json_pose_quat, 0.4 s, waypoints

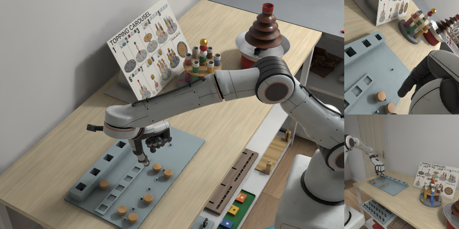R 611 165 144, -15 -4 -99, 4 -100 4, 21, tips 21 37 176, 22 96 178, 9 62 105, -14 57 94, -30 56 84. Base. Camera 114 1178 1290, 29 -70 -66, -92 -39 0
{"arm": {"position": [0.611, 0.165, 0.144], "rotation": [0.019, 0.997, 0.019, -0.075], "gripper": 0.021, "thumb": [0.021, 0.037, 0.176], "index": [0.022, 0.096, 0.178], "middle": [0.009, 0.062, 0.105], "ring": [-0.014, 0.057, 0.094], "little": [-0.030, 0.056, 0.084]}, "base": [0.000, 0.000, 0.000]}

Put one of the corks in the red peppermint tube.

{"arm": {"position": [0.597, 0.324, 0.094], "rotation": [0.014, 0.996, 0.041, -0.078], "thumb": [0.021, 0.036, 0.176], "index": [0.021, 0.096, 0.177], "middle": [0.009, 0.062, 0.106], "little": [-0.030, 0.056, 0.085]}}
